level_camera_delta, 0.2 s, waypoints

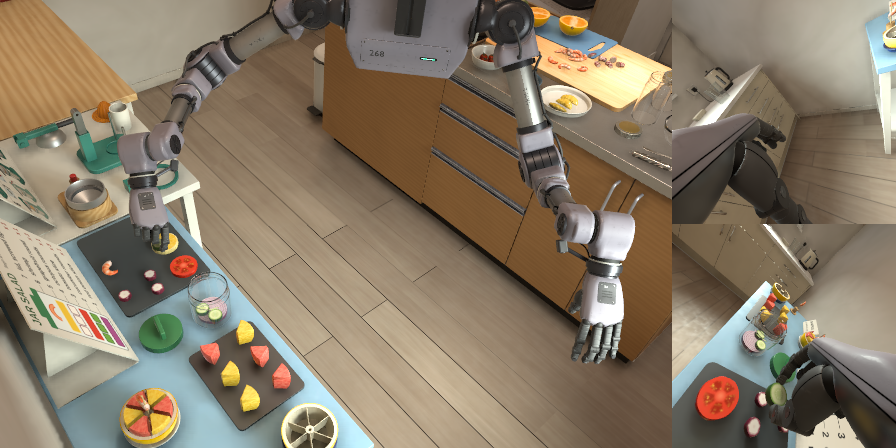R -383 1014 928, -14 98 -10, 45 -3 -89, 14, tips 15 27 124, 22 67 125, 5 45 63, -12 42 56, -28 40 51. L 533 969 670, 0 100 0, 15 0 99, 96, tips 15 12 123, 26 -105 124, 5 -106 125, -16 -106 122, -40 -102 103. Base. Camera 1144, 3 71 70, 100 -4 0

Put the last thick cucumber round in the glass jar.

R542488471500484500487t501511497i499489497m500500500r500500500l500500500 L500500500500500500500 B500500500
